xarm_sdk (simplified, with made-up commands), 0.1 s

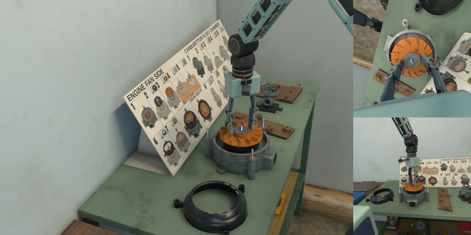R 473 -138 132, 0 1 -100, 75 66 0, 60. Base. Camera 139 925 807, 41 -76 -50, -90 -44 -6
arm.set_servo_cartesian([472.7, -138.0, 132.0, 179.7, -0.2, 131.1])
arm.set_gripper_position(372)
base.move(0.0, 0.0, 0.0)

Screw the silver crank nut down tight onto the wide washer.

arm.set_servo_cartesian([472.7, -138.0, 140.0, 179.6, -0.2, 131.1])
base.move(-0.1, -0.2, 0.0)
